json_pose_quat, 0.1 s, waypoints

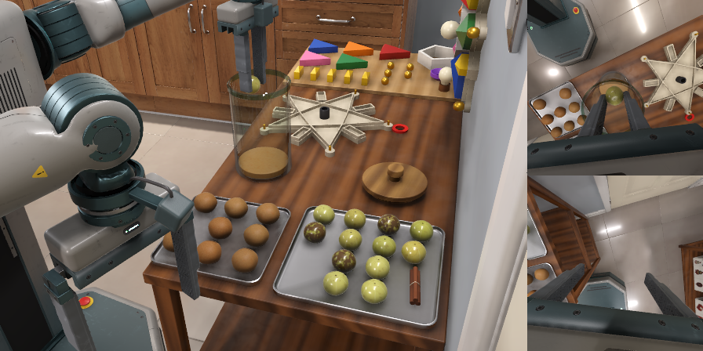R 605 -221 166, 0 0 -100, -27 -96 0, 128. L 455 350 197, 0 0 -100, 17 99 0, 36. Base. Camera 925 -511 636, -39 73 -56, 90 44 -5
{"right": {"position": [0.605, -0.221, 0.166], "rotation": [0.001, 0.990, -0.138, 0.000], "gripper": 0.128}, "left": {"position": [0.455, 0.350, 0.197], "rotation": [0.003, -0.085, -0.996, -0.002], "gripper": 0.036}, "base": [0.000, 0.000, 0.000]}

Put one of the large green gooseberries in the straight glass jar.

{"right": {"rotation": [0.001, 0.991, -0.135, 0.000]}, "left": {"position": [0.456, 0.349, 0.165], "rotation": [0.003, -0.185, -0.983, -0.002], "gripper": 0.034}}
